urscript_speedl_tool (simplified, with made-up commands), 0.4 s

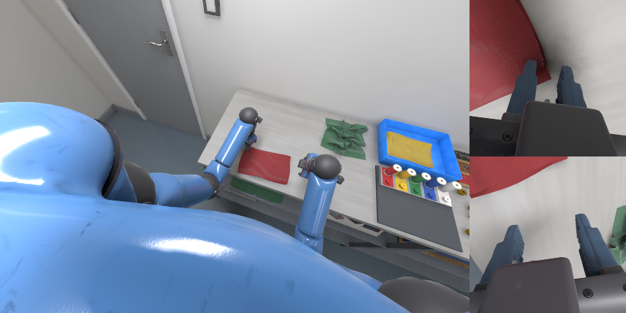R 304 633 287, 16 90 40, 33 -43 84, 60. L 56 713 445, 0 100 1, -59 -1 81, 26. Base. Camera 1564, 0 88 47, 100 0 0

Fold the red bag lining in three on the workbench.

right: speedl(in_tool([0.000, 0.000, 0.000, 0.00, 0.00, 0.00]), a=5)
right: rq_move(93)
left: speedl(in_tool([0.013, -0.031, -0.091, -0.24, -0.16, 0.54]), a=5)
left: rq_move(93)
set_base([0.000, 0.000, 0.000])
